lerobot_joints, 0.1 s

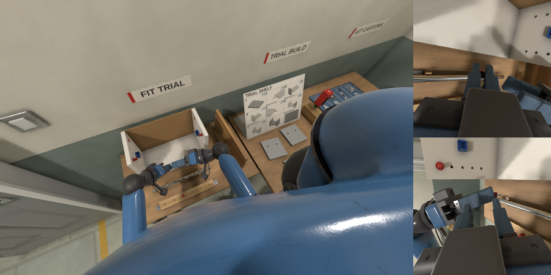R joints -5 -16 110 61 -73 -5, 392 -3 174, 25 86 -44, 19 -49 -85, 36. L joints -13 -16 116 27 -71 18, 409 43 134, 37 -52 -77, 2 -82 57, 10. Torso joints 801. Base. Camera 91 -26 891, 46 -20 -87, -40 -92 0
{"right_j1.pos": -4.6, "right_j2.pos": -15.9, "right_j3.pos": 110.1, "right_j4.pos": 60.8, "right_j5.pos": -73.3, "right_j6.pos": -4.9, "right_grip.pos": 39, "left_j1.pos": -12.7, "left_j2.pos": -16.2, "left_j3.pos": 116.2, "left_j4.pos": 27.0, "left_j5.pos": -70.6, "left_j6.pos": 18.3, "left_grip.pos": 11, "t1.pos": 801.4, "forward.pos": 0.0, "left.pos": 0.0, "turn_left.pos": 0.0}

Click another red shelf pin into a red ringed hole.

{"right_j1.pos": -5.5, "right_j2.pos": -19.2, "right_j3.pos": 114.7, "right_j4.pos": 52.2, "right_j5.pos": -75.3, "right_j6.pos": -6.3, "right_grip.pos": 39, "left_j1.pos": -11.6, "left_j2.pos": -10.1, "left_j3.pos": 110.3, "left_j4.pos": 36.6, "left_j5.pos": -68.3, "left_j6.pos": 18.1, "left_grip.pos": 0, "t1.pos": 801.4, "forward.pos": 0.0, "left.pos": -0.1, "turn_left.pos": 0.0}
